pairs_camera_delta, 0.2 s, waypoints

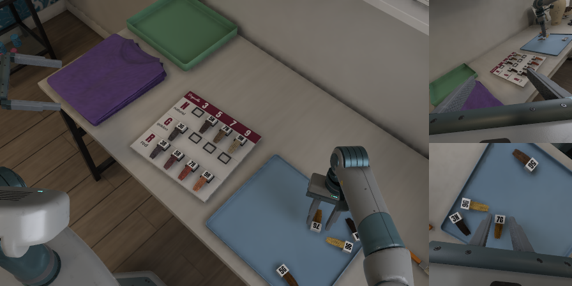R 291 220 1110, -9 69 72, -94 -29 16, 42. L -434 -160 1095, 92 4 40, 14 90 -41, 128. Base. Camera 1103, 2 -54 -84

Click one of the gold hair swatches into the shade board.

R: position x=+1 y=+3 z=+6 rotation rx=+0.0 ry=+0.2 rz=+0.0 grip=-3 | L: position x=+0 y=+0 z=+0 rotation rx=+0.1 ry=+0.0 rz=+0.0 | base forward=+0 left=+1 turn_left=+0.0
